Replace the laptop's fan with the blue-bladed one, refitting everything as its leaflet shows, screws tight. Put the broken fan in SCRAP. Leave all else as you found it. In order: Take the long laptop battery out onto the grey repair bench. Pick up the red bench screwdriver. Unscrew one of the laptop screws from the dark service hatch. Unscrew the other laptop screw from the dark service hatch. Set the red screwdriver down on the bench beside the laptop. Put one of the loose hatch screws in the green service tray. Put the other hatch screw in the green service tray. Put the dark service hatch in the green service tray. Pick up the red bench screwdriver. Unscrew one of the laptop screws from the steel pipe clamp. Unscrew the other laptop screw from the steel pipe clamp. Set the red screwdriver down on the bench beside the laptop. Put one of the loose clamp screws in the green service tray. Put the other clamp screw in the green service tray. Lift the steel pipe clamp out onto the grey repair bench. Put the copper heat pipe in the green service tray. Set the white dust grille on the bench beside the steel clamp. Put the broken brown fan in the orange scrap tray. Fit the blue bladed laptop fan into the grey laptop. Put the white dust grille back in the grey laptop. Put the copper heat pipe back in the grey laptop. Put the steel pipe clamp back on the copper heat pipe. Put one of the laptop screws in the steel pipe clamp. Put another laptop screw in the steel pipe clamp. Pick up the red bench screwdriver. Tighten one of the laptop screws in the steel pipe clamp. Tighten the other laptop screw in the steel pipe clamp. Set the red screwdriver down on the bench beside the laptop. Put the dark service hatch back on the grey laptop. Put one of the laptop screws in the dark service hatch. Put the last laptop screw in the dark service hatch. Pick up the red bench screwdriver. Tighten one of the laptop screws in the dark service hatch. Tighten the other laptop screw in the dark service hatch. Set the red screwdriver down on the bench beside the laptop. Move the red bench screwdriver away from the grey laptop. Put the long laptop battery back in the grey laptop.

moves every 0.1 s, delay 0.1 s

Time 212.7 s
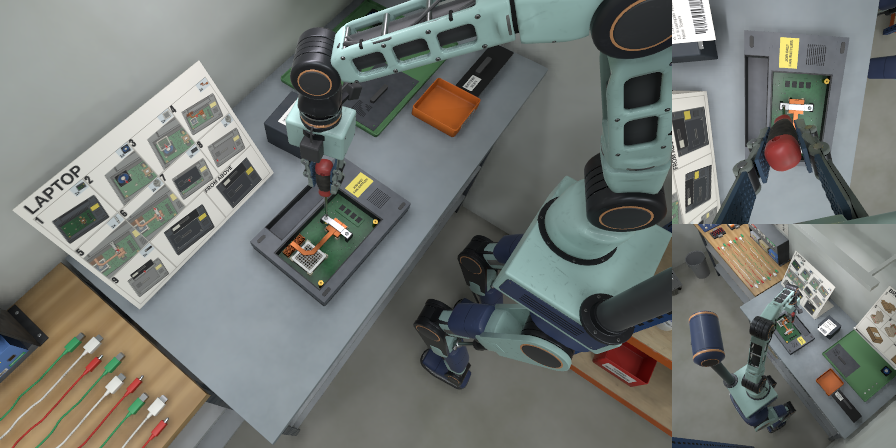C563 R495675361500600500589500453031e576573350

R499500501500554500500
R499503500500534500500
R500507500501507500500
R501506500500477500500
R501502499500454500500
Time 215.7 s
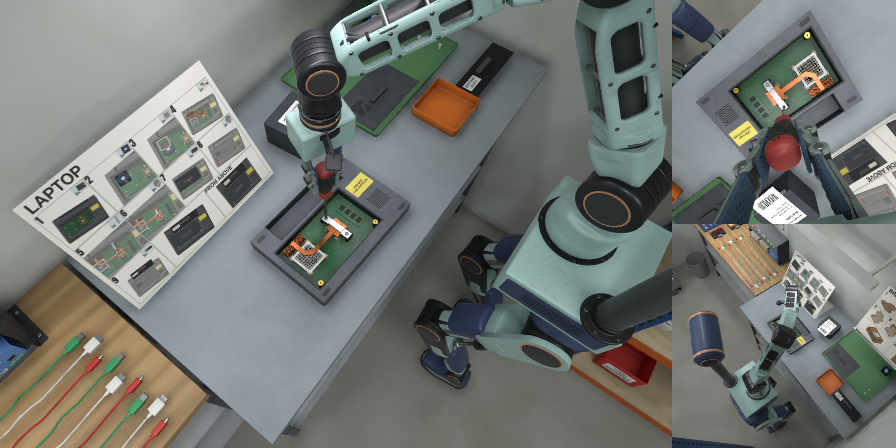C563 R494677362500600500413500451031e577579374

R500498501
R500494501500504500500
R500494500500524500500
R501497500500545500500
R501500500501556500500
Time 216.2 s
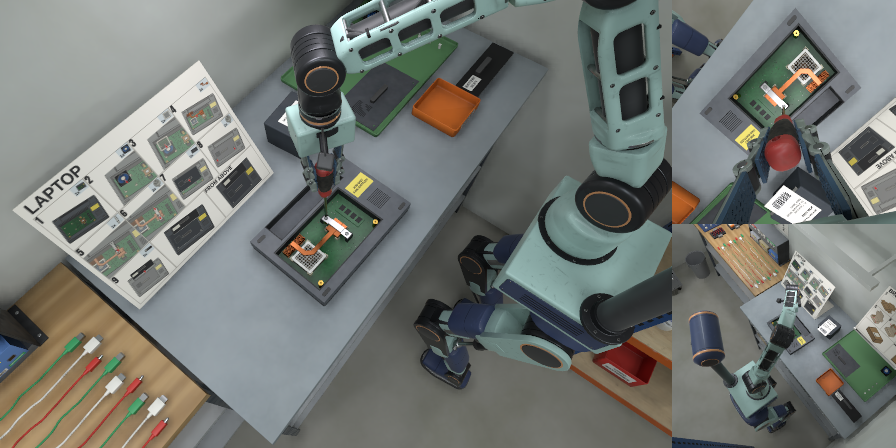C563 R495675362500600500403500474031e577578373

R501500500501557500500
R501499499501558501500
R501499499500557501500
R501500499500558500500
R501500500500557500500
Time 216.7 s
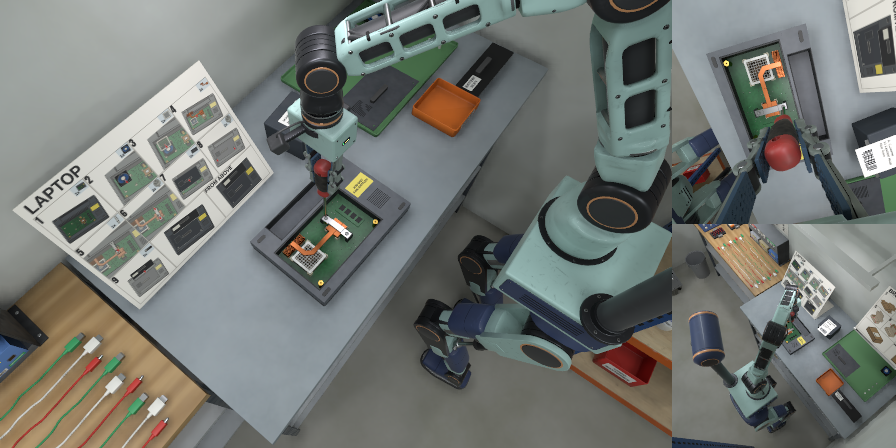C563 R495675362500600500431500572031e578575364

R501500499501558500500
R501500498500558500500
R500500499500558500500
R500499500500557500500
R500499499501557500500
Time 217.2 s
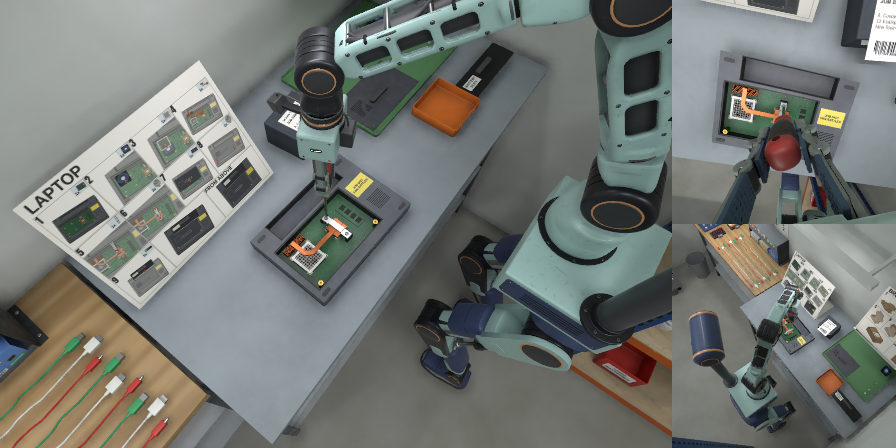C563 R495675361500600500532500595031e577574358

R499500498501558501500
R499500499501557501500
R499500500500557500500
R499500500500557500500
R499500499500557500500
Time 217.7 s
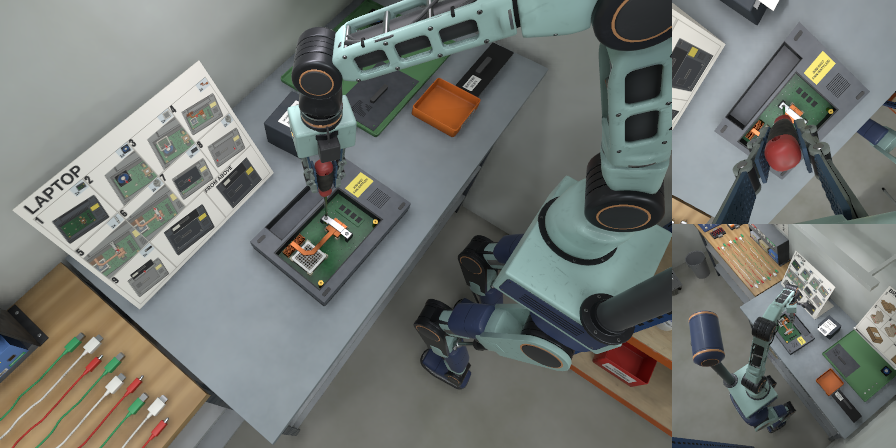C563 R495675361500600500599500516031e576573352

R499499500500557501500
R499500501501557501500
R499500500501558500500
R499501500500554500500
R499503500500534500500
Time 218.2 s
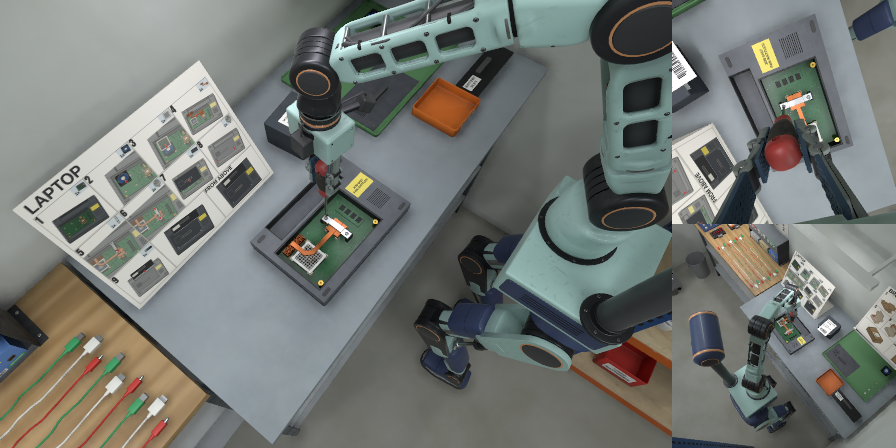C563 R494675361500600500561500421031e575573347

R500506501500508500500e498502503
R500505500500478500500
R501503499500454500500
R501502499500443500500
R501502500500442500500
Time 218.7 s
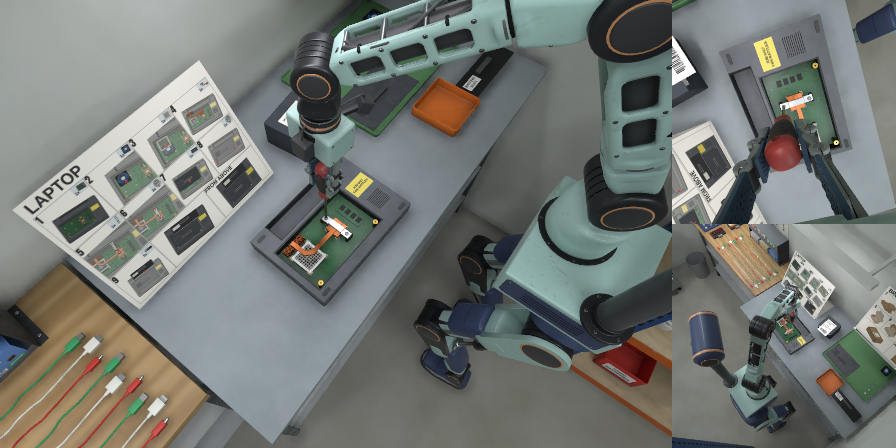C563 R494677361500600501579501438031e575574348

R501502501499441499500
R501502501500442499500
R502502501500442500500
R502502501500441500500
R501502501500441500500
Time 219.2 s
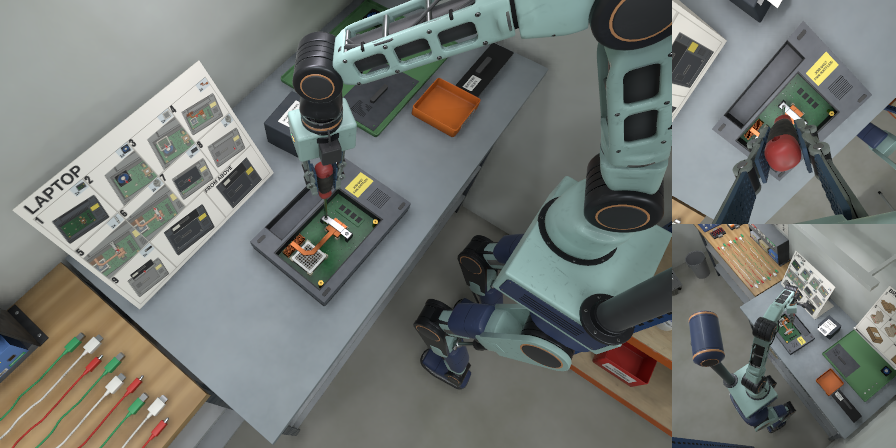C563 R495677361500600500591500540031e576574353

R500502501500441499500
R500502502500441499500
R500502502500442500500
R500502501500441500500e502502515
R500502501500441500500
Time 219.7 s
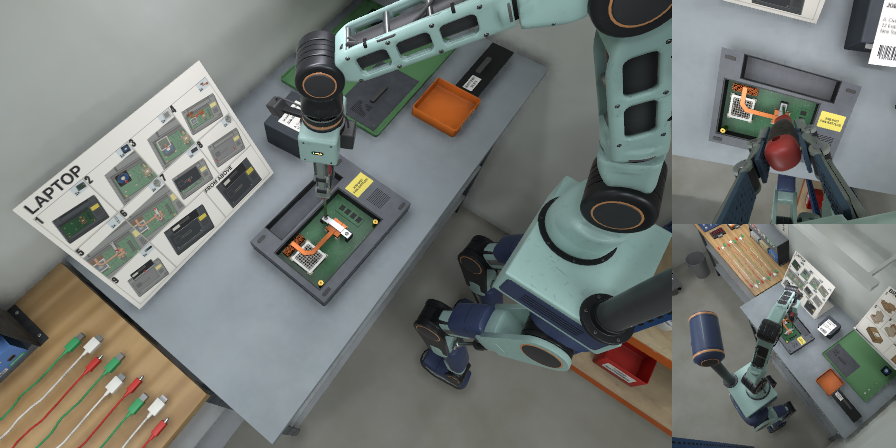C563 R495677361500600500506500600031e577574358

R499502502499442500500
R499502502499442500500
R499501501500441500500
R499501500500442500500
R499502500500442500500
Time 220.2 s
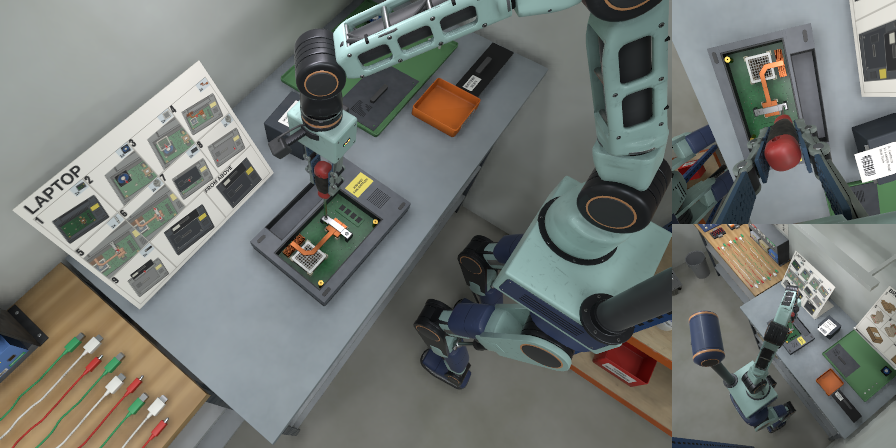C563 R495677362500600500415500552031e577576366

R499501500500443500500
R499501500500443500500
R499501500500445500500
R499501500499466500500
R500501500499487500500
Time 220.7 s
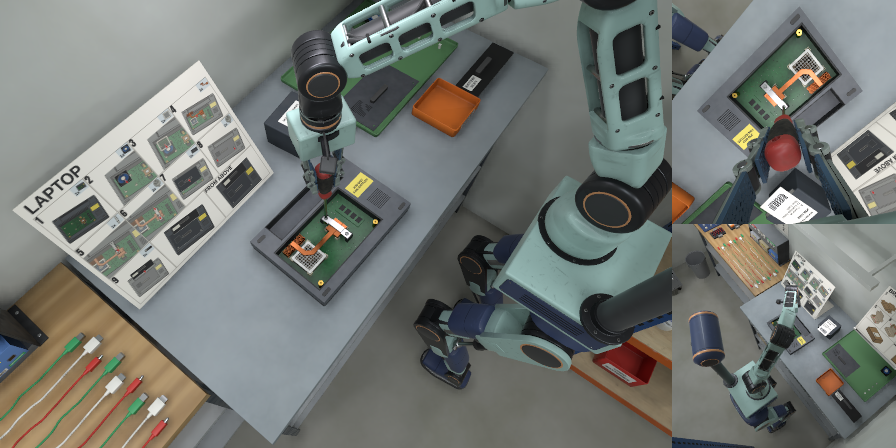C563 R495677362500600500411500455031e577578373

R500501500
hold
hold
R500496500
R499491499501501499500
R498487493505505497500
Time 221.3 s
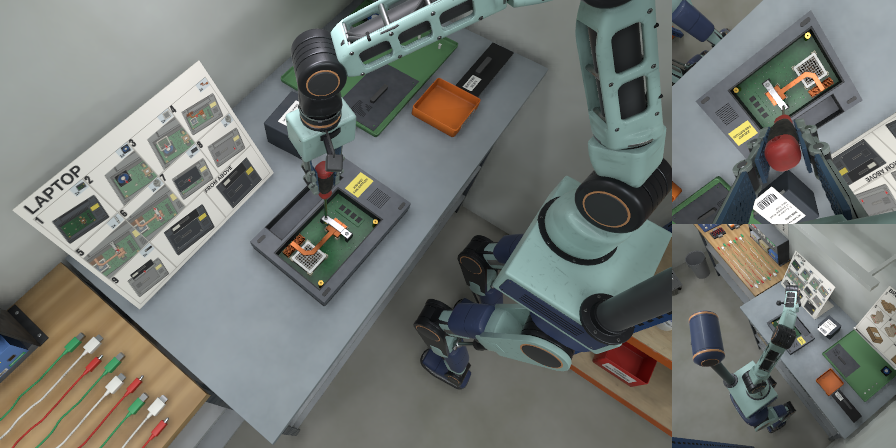C563 R495676362500600500413500451031e577579374

R497486485511510495500e485501483
R496492474520515494500e471507472
R495499466527518494500e457516460
R493507458532516498500
R492515454535510504500
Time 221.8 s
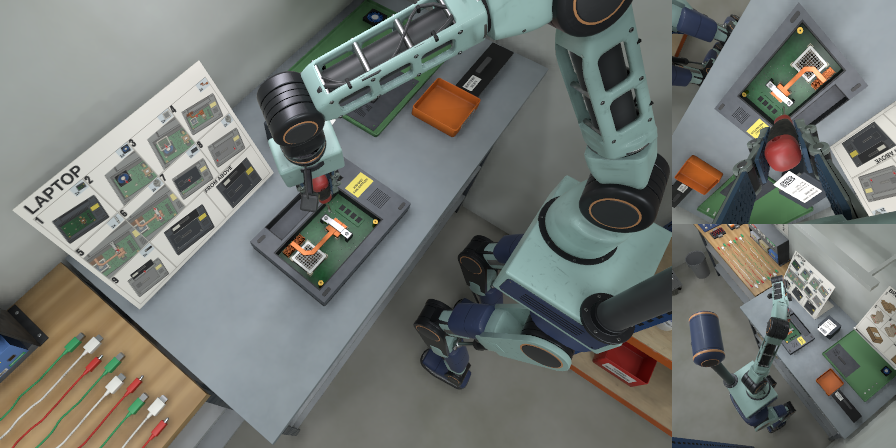C563 R493672352512596525405519473031e565582362

R492521451535502513500
R491525451532495521500
R493528453528488527500
R493530454524481530500
R495531454521474528500
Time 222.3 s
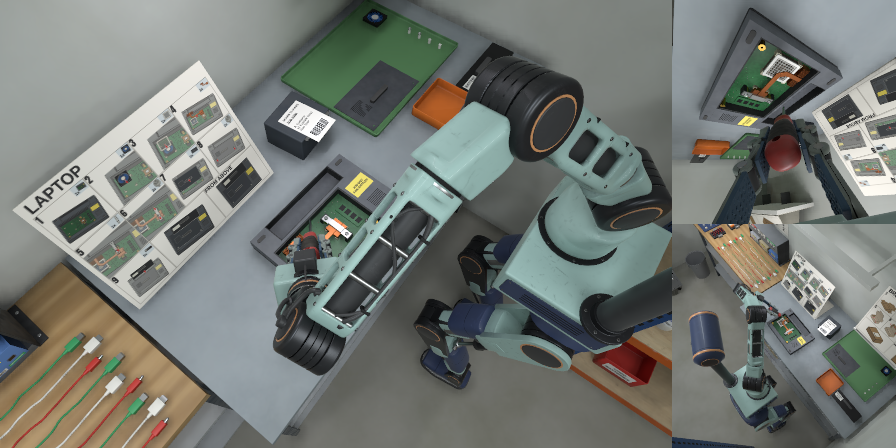C563 R488683326489565575401502484031e550594327

R499532455521469523500e498530446
R503536457523466515500
R506540463526468506500
R507542473523476502500
R505542483516486501500
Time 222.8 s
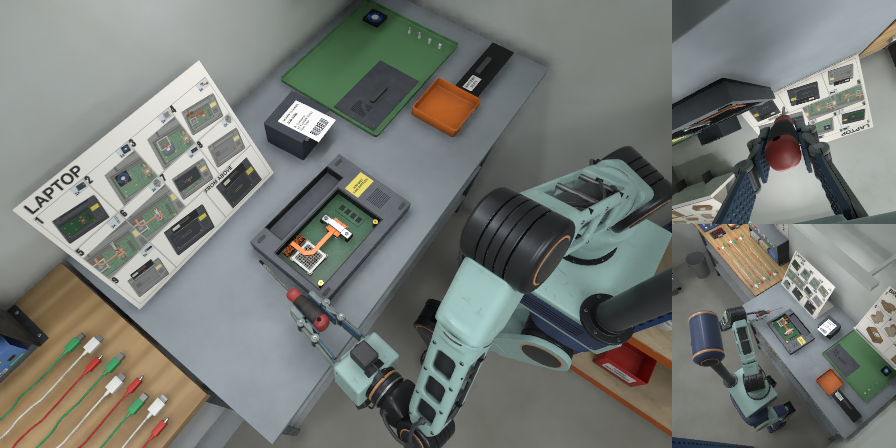C563 R488701303430518569429489431031e549613297

R503534492508493500500
R501522498
R500510500
R500504501
hold
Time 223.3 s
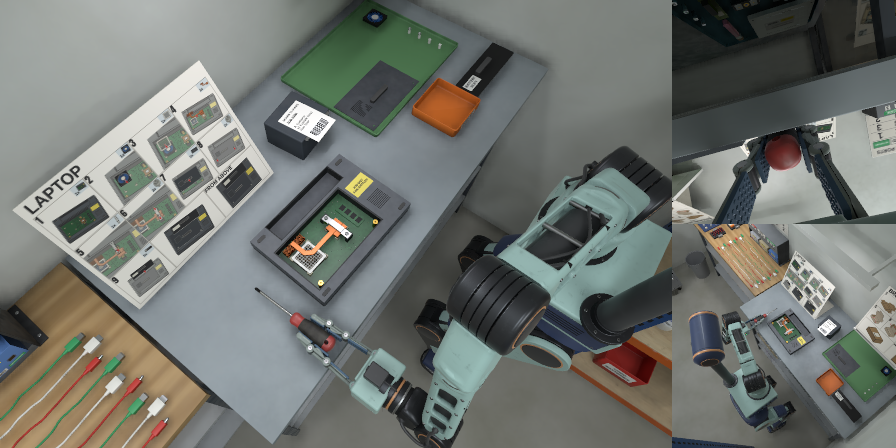C563 R489716299421507561439500421031e548629287

hold
R500500500
hold
hold
R500501500501500500500
R500503500
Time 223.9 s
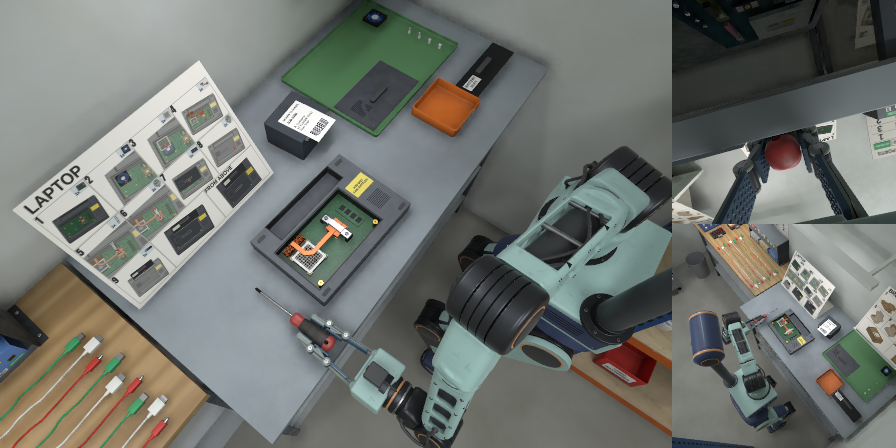C563 R490717299421507561439500421031e548629287

R500504500
R500504500
R500504499
R500504499
R500504500
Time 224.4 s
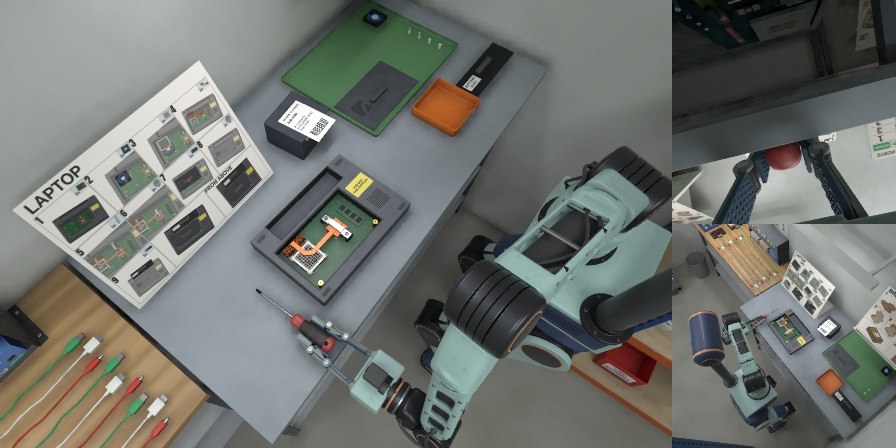C563 R490719299421507561439500421031e548632287

R500500500
hold
hold
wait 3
R500500500500500500521
hold
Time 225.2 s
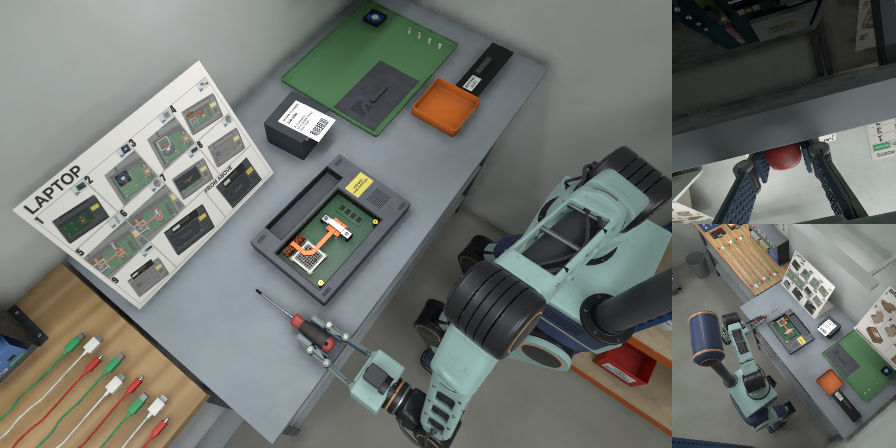C563 R490719299421507561439500421031e548632286

hold
hold
hold
hold
R500499500
R500492501
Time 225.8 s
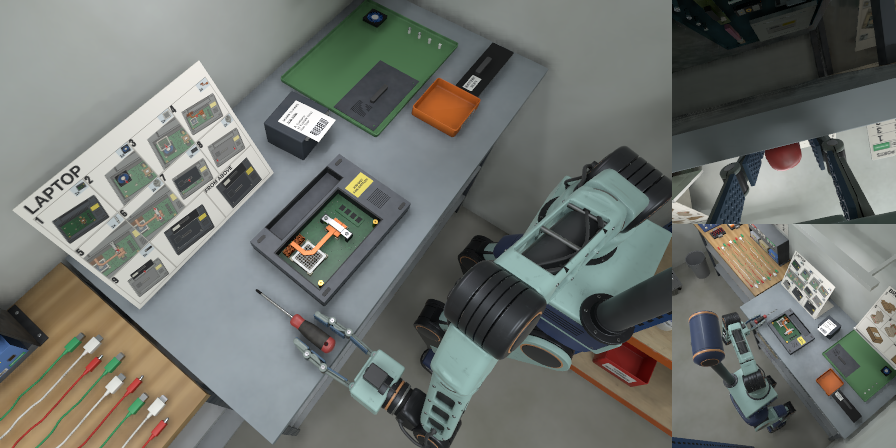C563 R490719299421507561439500421053e548632286

R500483502500501499500
R499469505501501494500
R497459510503502488500
R495455520506503477500
R494460530507505466465
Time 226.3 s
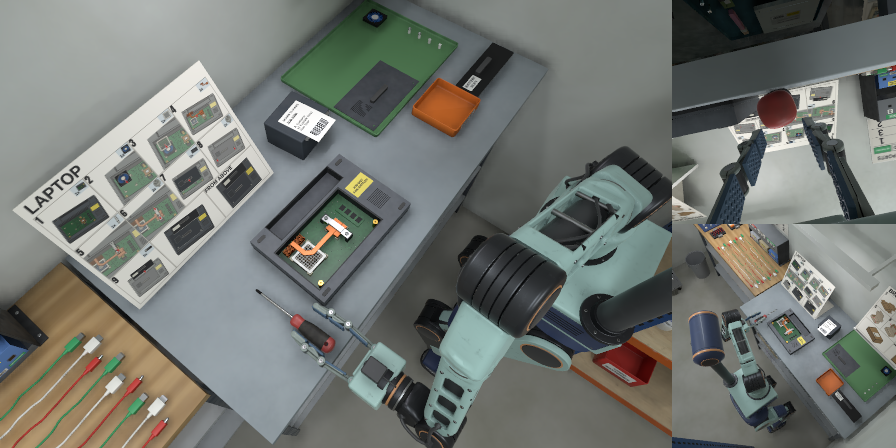C563 R489706301423513562438508422052e550617292

R497466539502512461500
R505476542495520461500e505463556
R511485539486527466500
R516490538479533473500
R519494535476537484500
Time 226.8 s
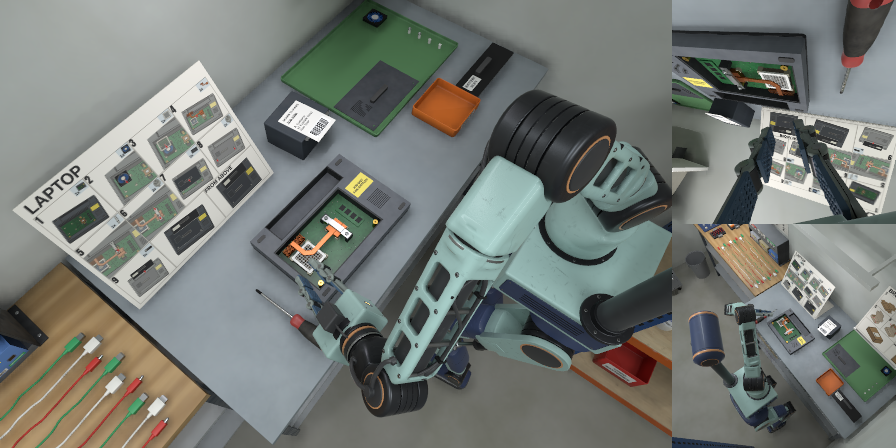C563 R490690320465558574438545436021e554591320

R519496532475539494500
R517497528477542504500
R514498524481543511500
R512499520486544516500
R510499518490545518500
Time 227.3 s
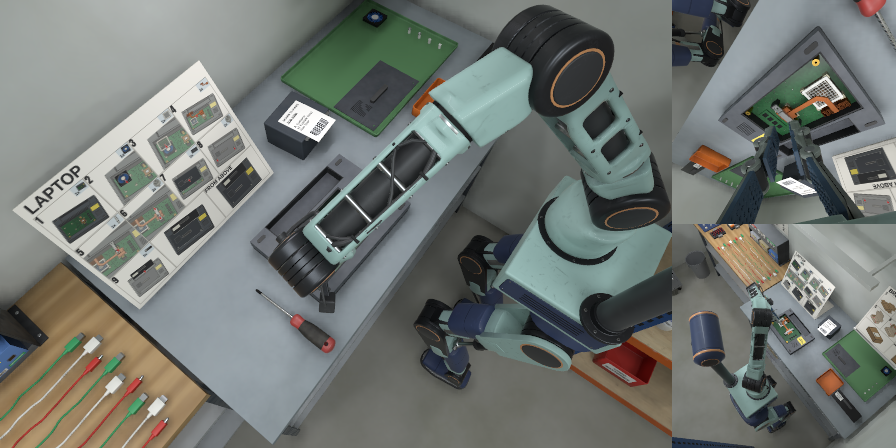C563 R499688336513588546407527476017e558585342

R509499515493545517500
R507500513494545516500
R506500511495545515500
R506500510496546514500
R505501509497546512500
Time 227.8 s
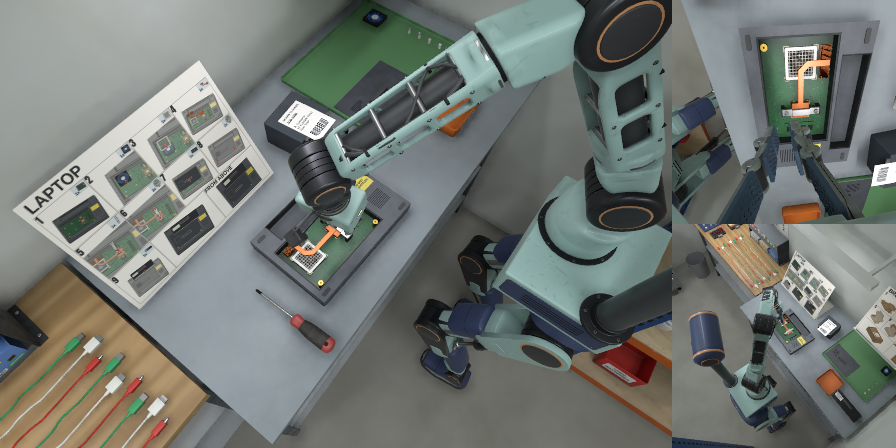C563 R504687344511597521417498555017e570576348

R504502509496547511500
R504505509495548509500
R505507508495547508500
R504512507495547506500
R503517506495547505500
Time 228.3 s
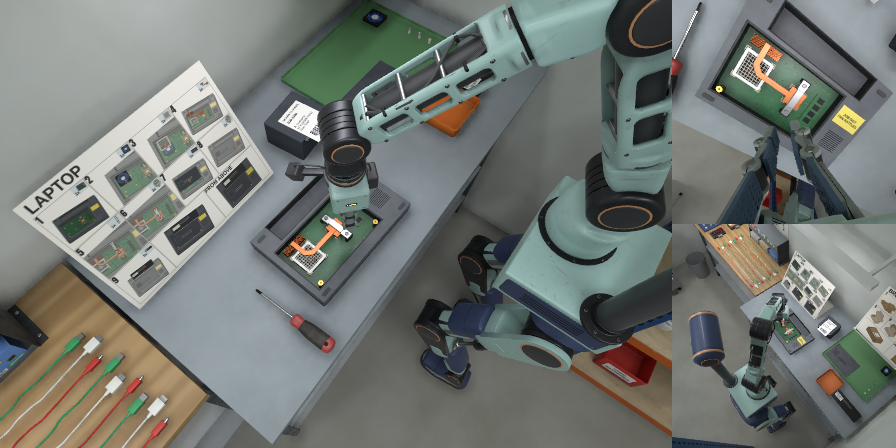C563 R506689349503600506492494599017e578572349

R502529504497545503500
R502539501499540501500
R500535500500527500500
R500523500500514500500
R501511500500505501500
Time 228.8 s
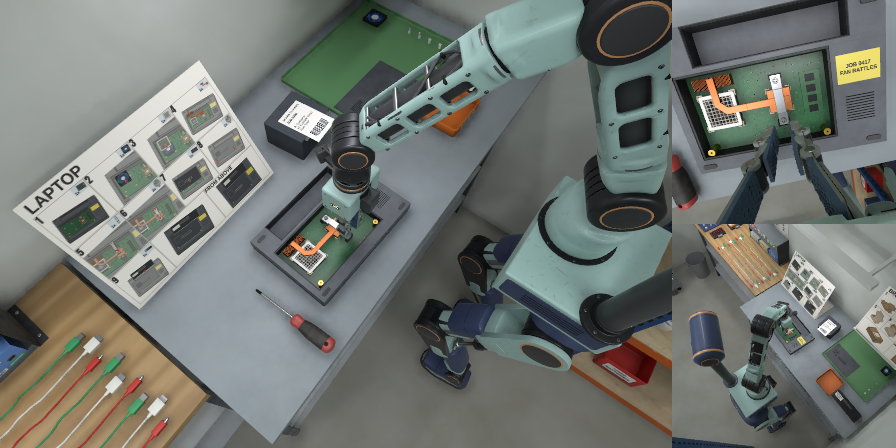C563 R507705351501600500562500579017e571576349

hold
hold
hold
R499504501
R499508501
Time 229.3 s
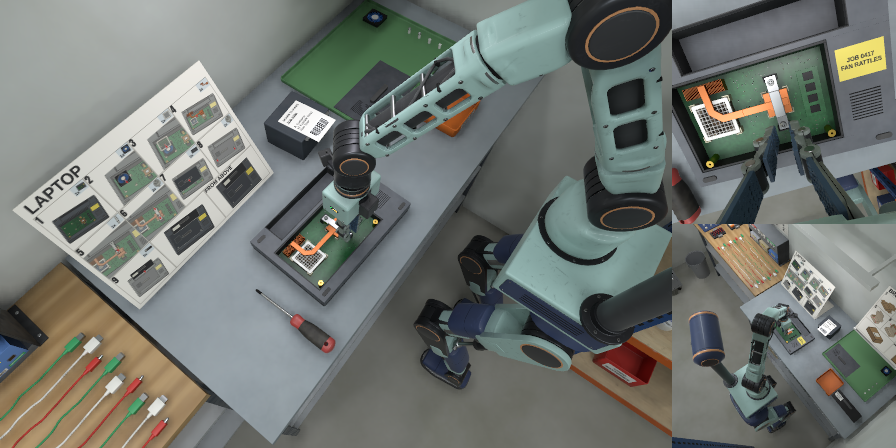C563 R507708351500600500565500576018e570576349

R500509501
R500507500
R500504500
hold
hold
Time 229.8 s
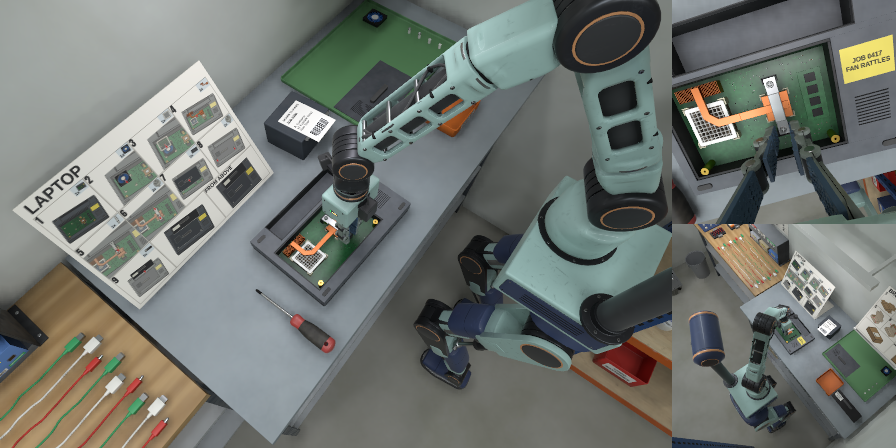C563 R507711351500600500565500576017e568578349

R500500500500500500483
hold
hold
hold
hold
hold
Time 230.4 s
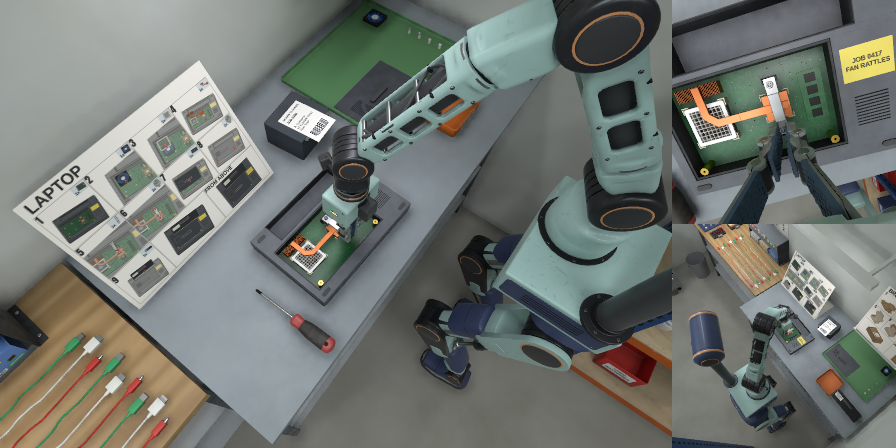C563 R507711351500600500565500576008e568578349

R500499500
R500497500
R500496500
hold
hold
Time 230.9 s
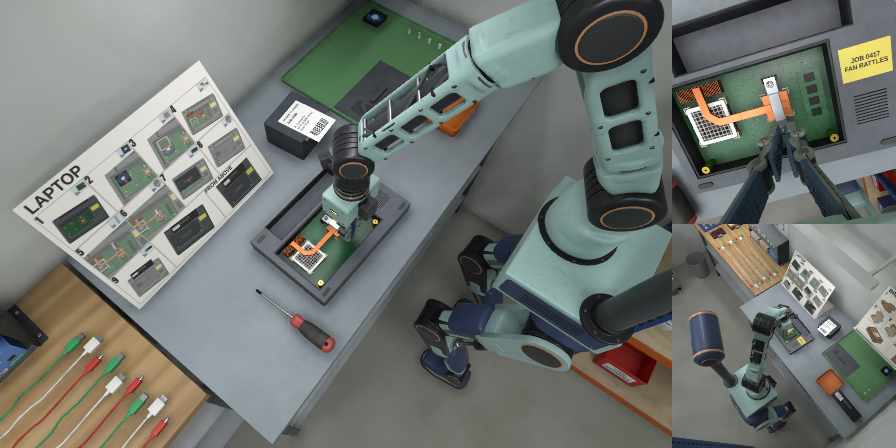C563 R507710351500600500565500576007e568577349

hold
R500489501
R502479505
R509479521
R515486538
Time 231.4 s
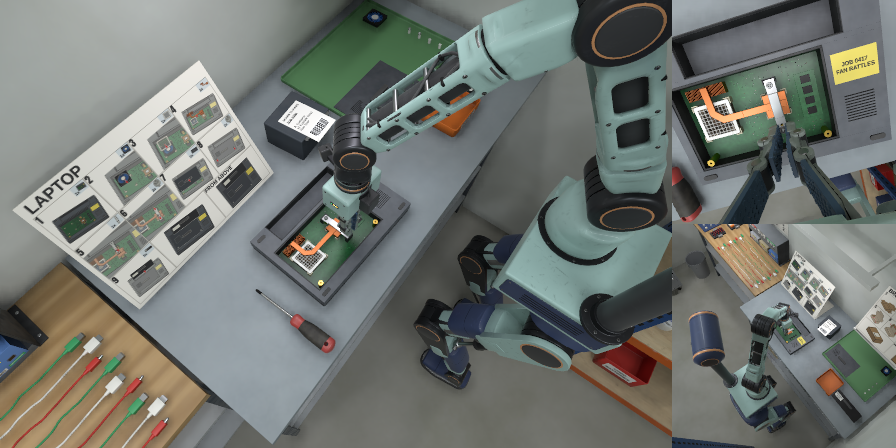C563 R508705353499600500565500576007e571575349

R518493548
R520497551
R521500551
R520500552
R520500551
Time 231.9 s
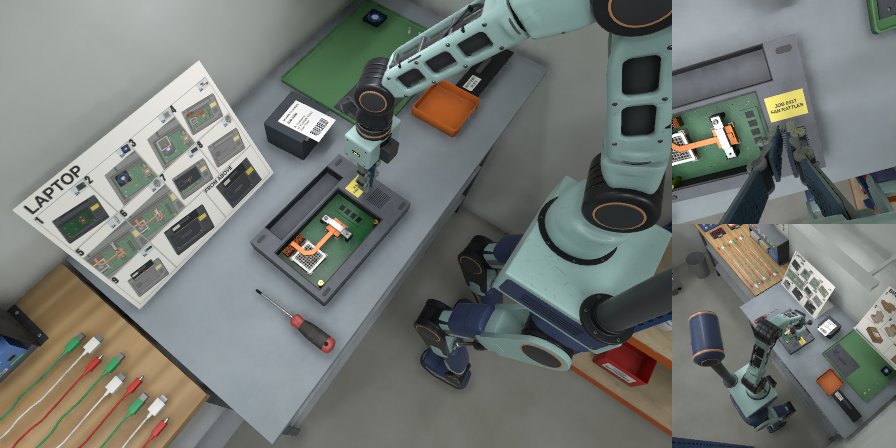C563 R518702379500600500565501576007e579573357

R520500551
R520500552
R520500551
R520500550
R520500551
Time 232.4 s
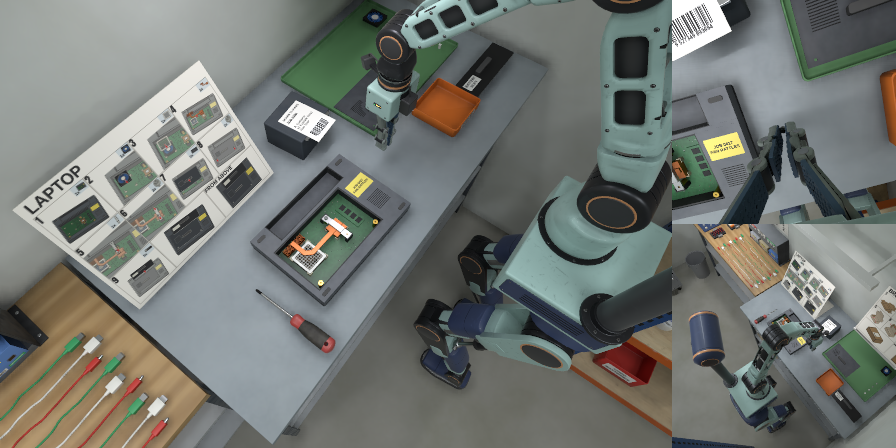C563 R529702407500600500565500576007e583574367

R520500551
R520501551
R520500551
R519500551
R520500552
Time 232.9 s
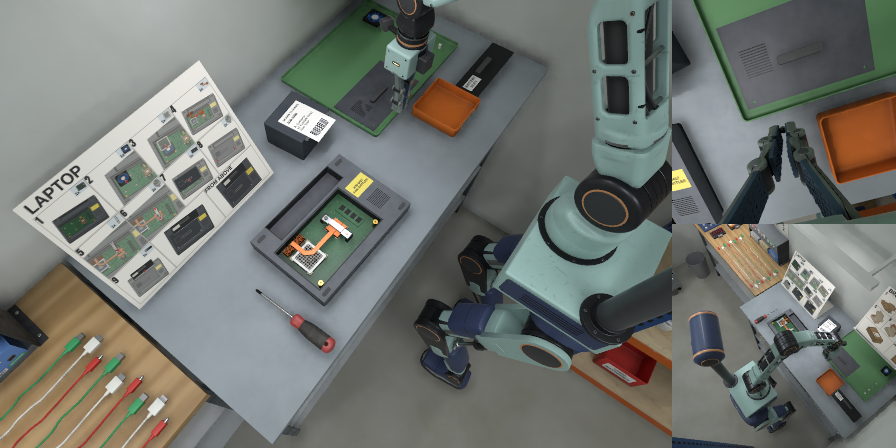C563 R540702435500600500565500576007e584578379

R520500551
R520500550
R520500551
R520500552
R520500552
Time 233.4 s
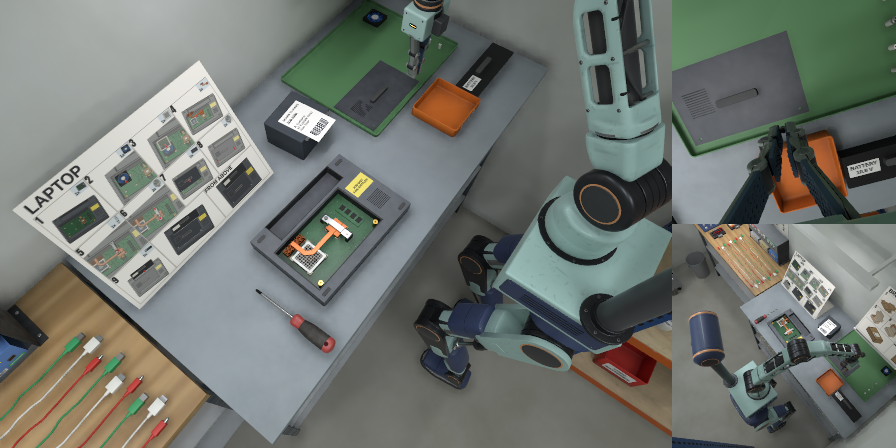C563 R551702463500600500565500576007e586587394

R519501551
R519501551
R520501552
R520502551
R519507548
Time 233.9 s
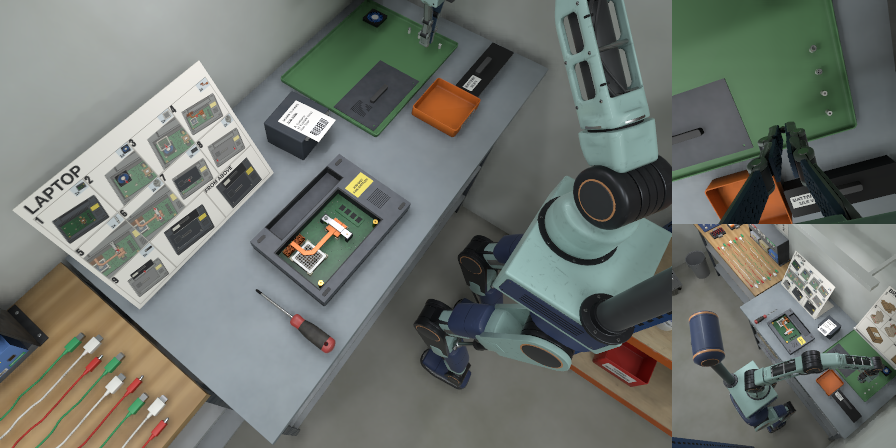C563 R562702491500600500565500576007e589602411

R515512541
R509517525
R503518509
R499511501501500500500
hold
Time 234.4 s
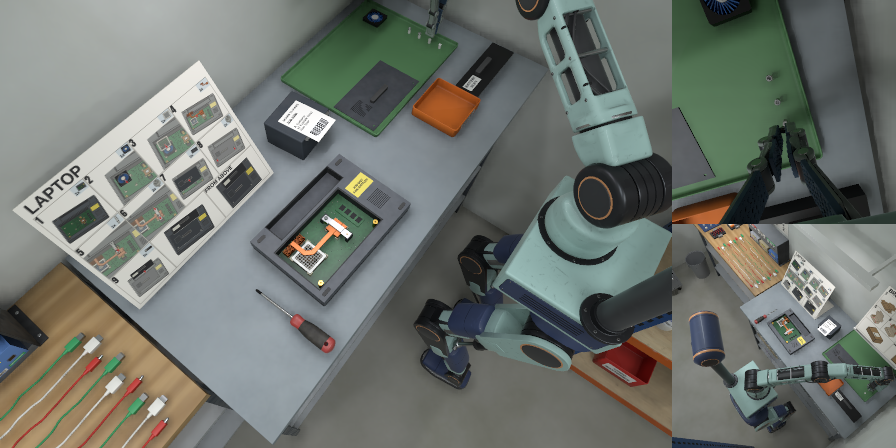C563 R568709505500600500565500576007e592621422

hold
hold
R500500500
R501502501
R502503501
R503502501
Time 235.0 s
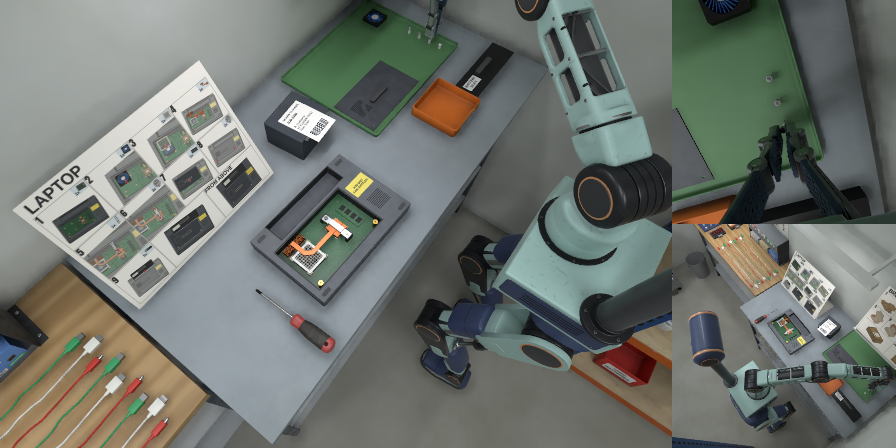C563 R568710505500600500565500576007e592622422

R502502501
R501504500
R500505500
R500505500
R500505500
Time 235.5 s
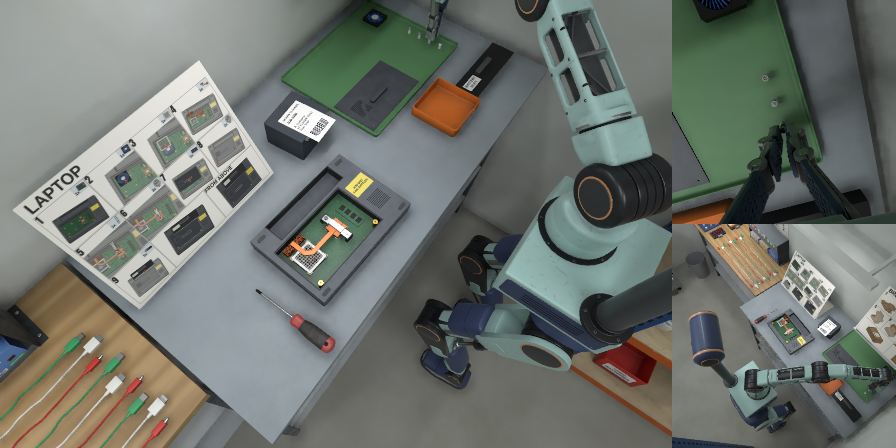C563 R569712506500600500565500576007e592623423

R500505500
R500505500
R500505500
R500504500
R500500500
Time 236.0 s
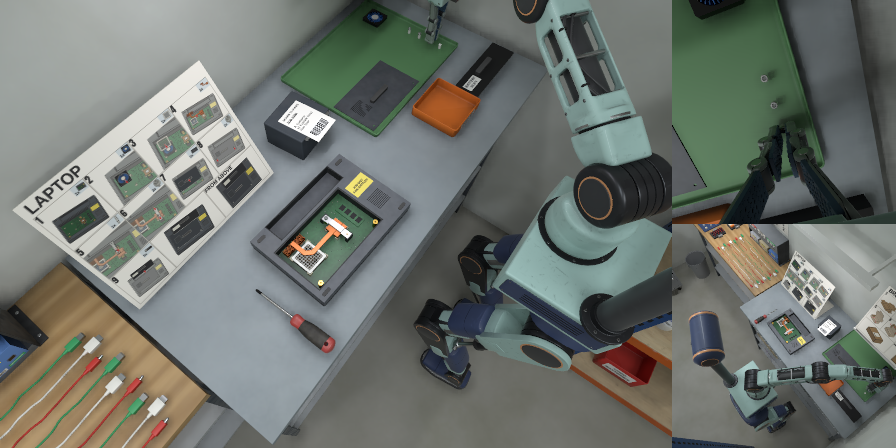C563 R569714506500600500565500576007e592624423

hold
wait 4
R500500500500500500514
R500500500500500500511
hold
hold
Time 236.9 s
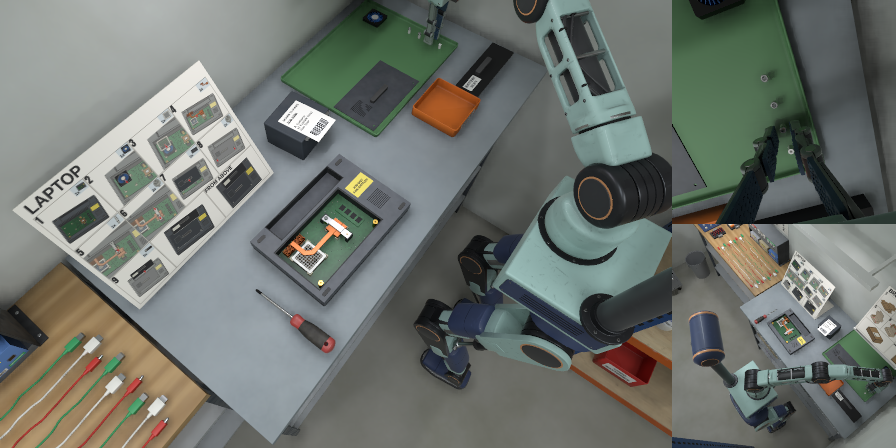C563 R569714506500600500565500576018e592624423

hold
R500493500
R500483500
R495474491
R489472478
R482478465
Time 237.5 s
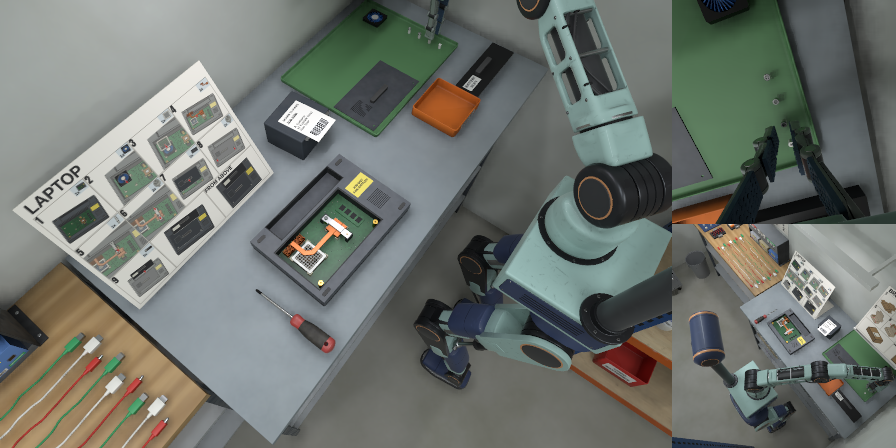C563 R568708504500600500565500576018e592619421

R477489456
R475496452
R475499452
R476500452
R475500451
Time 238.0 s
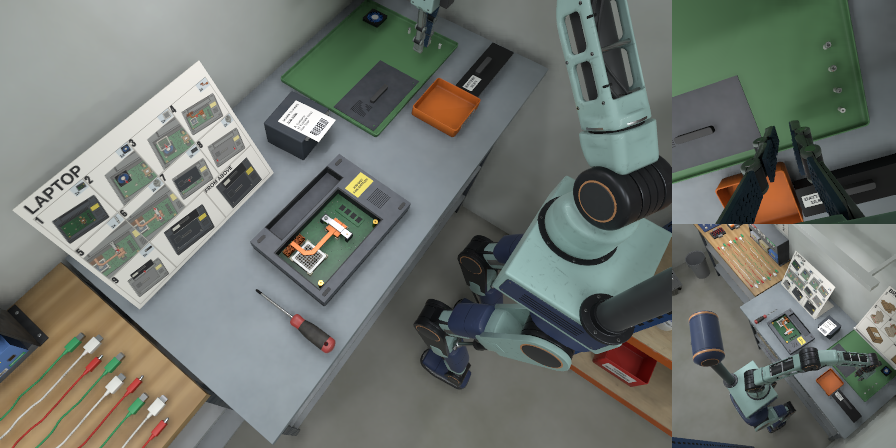C563 R556702482500600501565499576018e587598406

R475499451
R475500451
R475500451
R475500452
R475500452
